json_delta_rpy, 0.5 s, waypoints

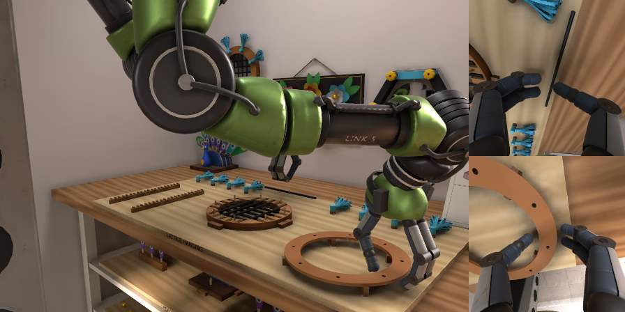R 364 -333 776, 0 0 -100, -17 -98 0, 43, tips 0 -31 145, 12 30 146, -12 30 146. L 673 98 795, 0 0 -100, 100 8 0, 17, tips 0 18 129, 12 -16 130, -12 -16 131. Base. Camera -181 -543 1048, 70 70 -17, 70 -71 -2

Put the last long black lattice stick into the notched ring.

{"right": {"position": {"x": -0.2, "y": -0.2, "z": 0.0}, "grip": 0.35, "thumb": {"thumb_x": 0.0, "thumb_y": -0.3, "thumb_z": 0.1}, "index": {"index_x": 0.0, "index_y": -0.3, "index_z": 0.2}, "middle": {"middle_x": 0.0, "middle_y": -0.5, "middle_z": 0.1}}, "left": {"position": {"x": 15.2, "y": 6.7, "z": -12.2}, "rotation": {"roll": -0.2, "pitch": -1.2, "yaw": -6.1}, "thumb": {"thumb_x": 0.0, "thumb_y": 0.4, "thumb_z": 0.0}, "index": {"index_x": 0.0, "index_y": -0.1, "index_z": -0.1}, "middle": {"middle_x": 0.0, "middle_y": 0.3, "middle_z": -0.4}}, "base": {"forward": 0.2, "left": 0.2, "turn_left": 0.0}}
